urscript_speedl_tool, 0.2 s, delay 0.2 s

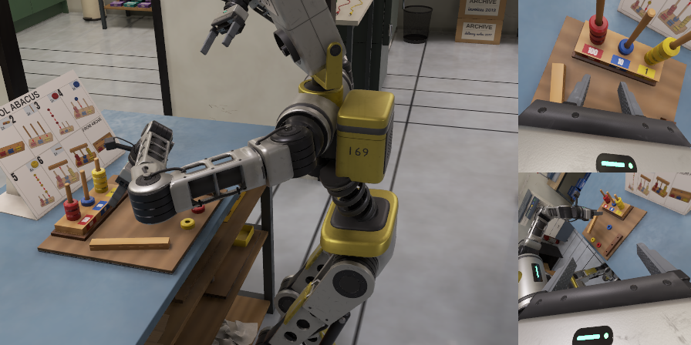R -141 528 1721, -43 58 -69, -59 40 70, 110. L -378 784 1330, -57 81 10, 17 0 99, 51. Base. Camera 885, -1 48 88, 100 3 0

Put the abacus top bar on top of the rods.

speedl(in_tool([0.000, 0.000, 0.000, 0.00, 0.00, 0.00]), a=5) # right
rq_move(0) # right
speedl(in_tool([-0.113, -0.168, -0.002, 0.18, -0.06, -0.21]), a=5) # left
rq_move(137) # left
set_base([0.000, 0.000, 0.00])
